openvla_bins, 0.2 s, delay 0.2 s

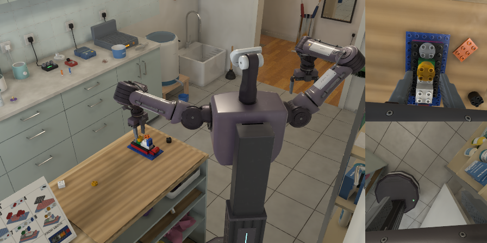R 628 -161 1870, 2 83 56, 100 -4 3, 110. L -237 67 1970, 2 83 56, 63 -45 63, 41. Base. Camera 1270, -2 -83 -56

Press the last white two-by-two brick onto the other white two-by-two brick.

128 128 128 128 128 128 255 134 124 134 128 128 128 96 121 134 128
